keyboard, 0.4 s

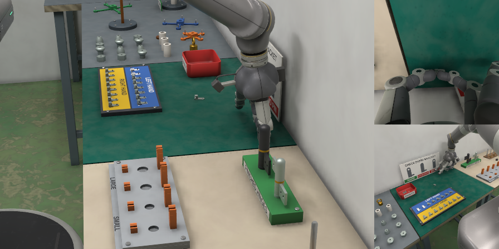R 163 654 1322, 12 99 7, -10 -5 99, 1, tips 0 -14 158, 30 123 158, 0 11 160, -30 124 158. Camera 1446, -1 43 90, 100 2 0

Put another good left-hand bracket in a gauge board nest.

> a6 r16 w7 x1 thumb 0 1 0 index 0 -8 5 middle 0 -1 0 ring 0 -9 7
